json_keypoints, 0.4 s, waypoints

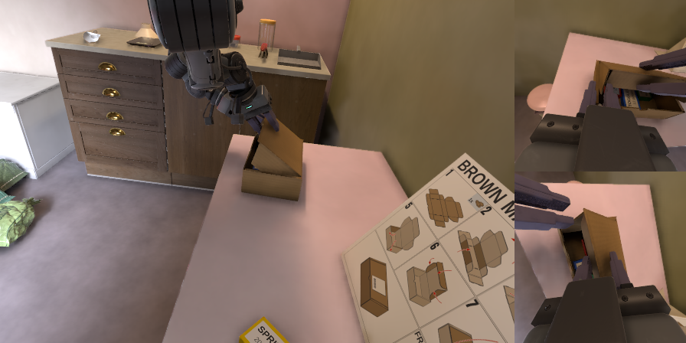R 206 16 133, 48 39 -78, 86 -3 52, 36. L 165 108 116, 92 -5 -38, -4 -100 3, 18. Base. Camera 281 -773 474, -10 85 -52, 98 17 10
{"right": {"points": [147.9, -30.6, 226.6, 182.3, 16.8, 118.2, 229.9, 15.2, 146.9]}, "left": {"points": [54.1, 113.5, 162.3, 164.1, 88.6, 117.1, 165.6, 126.7, 115.9]}, "base": [0.0, 0.0, 0.000]}

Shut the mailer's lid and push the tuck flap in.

{"right": {"points": [141.2, -29.8, 220.0, 178.9, 18.0, 113.0, 224.9, 16.4, 142.5]}, "left": {"points": [76.3, 191.3, 232.5, 159.6, 143.4, 158.2, 164.5, 180.3, 149.7]}, "base": [0.2, 0.0, 0.000]}
